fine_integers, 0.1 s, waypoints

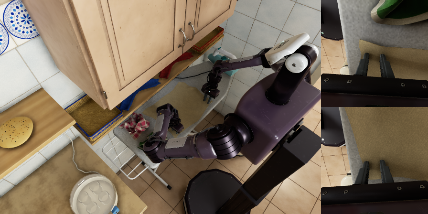R 472 -223 894, -2 17 -99, 99 14 0, 23. L 433 101 894, 2 -17 -98, 99 14 0, 23. Base. Camera -73 606 2140, 46 -36 -81, -63 -78 -2
47156,-22263,89432,-19700,-22713,-1700,2341,43279,10060,89445,19672,22709,-1724,2336,0,0,0

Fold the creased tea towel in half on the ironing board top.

47163,-22307,89219,-19680,-22724,-1707,2294,43226,10118,89188,19634,22751,-1686,2293,-1,1,0
